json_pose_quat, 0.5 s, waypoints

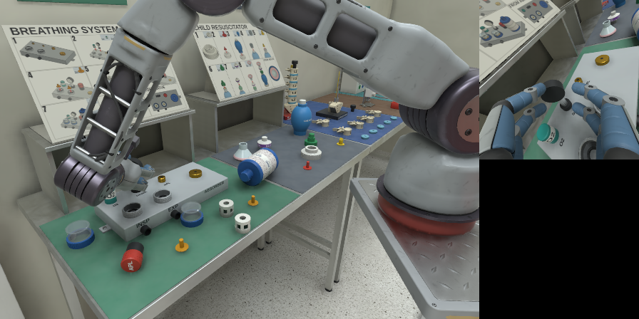R 856 -181 130, 9 -92 -39, -88 12 -47, 40, tips 18 -28 146, 18 28 146, -18 29 146, -18 -29 146. Base. Camera 556 488 472, 4 -91 -42, -100 -4 0
{"arm": {"position": [0.856, -0.181, 0.130], "rotation": [0.252, 0.448, -0.704, 0.491], "gripper": 0.040, "thumb": [0.018, -0.028, 0.146], "index": [0.018, 0.028, 0.146], "middle": [-0.018, 0.029, 0.146], "ring": [-0.018, -0.029, 0.146]}, "base": [0.000, 0.000, 0.000]}

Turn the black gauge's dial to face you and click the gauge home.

{"arm": {"position": [0.836, -0.177, 0.151], "rotation": [0.071, 0.300, -0.900, 0.306], "gripper": 0.026, "thumb": [0.018, -0.020, 0.145], "index": [0.018, 0.018, 0.145], "middle": [-0.018, 0.019, 0.145], "ring": [-0.018, -0.020, 0.145]}}
